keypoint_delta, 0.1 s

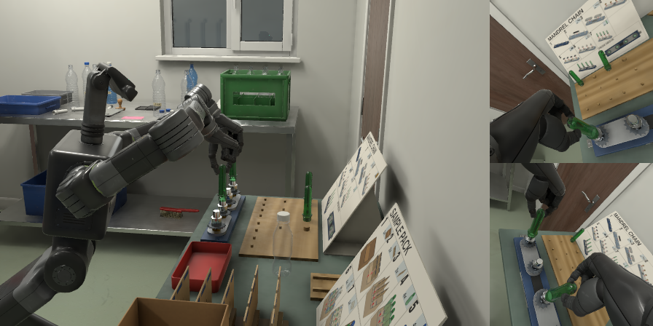R -63 440 1479, 0 100 0, 84 0 54, 10, tips 15 28 124, 16 61 126, 7 45 63, -10 43 56, -22 41 51. L -39 439 1682, 6 100 0, -100 6 -4, 8, tips 15 -30 124, 16 -63 125, 7 -45 62, -10 -43 56, -22 -42 51. Base. Camera 1475, 0 27 96, 100 -1 0

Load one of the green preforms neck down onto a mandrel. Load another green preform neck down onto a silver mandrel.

R500506500509500505492500494t501513496i502487496m500500500r500500500l500500500 L500506500509500500492501499t502487496i501512497m500500500r500501501l500500500 B500500500
